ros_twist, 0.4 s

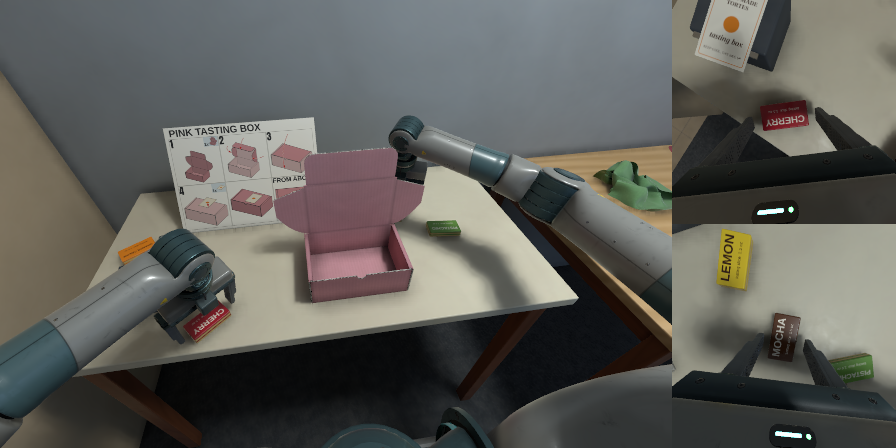R 762 -9 37, 17 -9 -98, -43 -90 1, 74. L 447 513 38, 21 20 -96, 67 -74 0, 114. Base. Camera 66 269 624, 73 -9 -68, -13 -99 -1

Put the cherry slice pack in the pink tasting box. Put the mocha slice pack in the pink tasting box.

right_twist: {linear: {x: 0.004, y: -0.003, z: -0.025}, angular: {x: 0.01, y: 0.00, z: -0.02}}
right_gripper: {position: 0.074}
left_twist: {linear: {x: 0.004, y: 0.005, z: -0.023}, angular: {x: 0.00, y: 0.00, z: 0.00}}
left_gripper: {position: 0.114}
cmd_vel: {linear: {x: 0.000, y: 0.000}, angular: {z: 0.000}}
